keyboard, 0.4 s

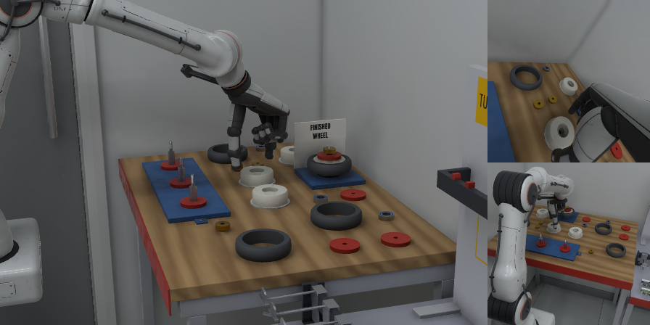R 12 527 1727, -2 100 0, 68 2 73, 58, tips 22 12 177, 21 121 178, 9 62 105, -14 57 94, -30 55 85. Base. Camera 590, -1 30 95, 100 2 0

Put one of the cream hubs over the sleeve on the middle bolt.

> d5 f2 w2
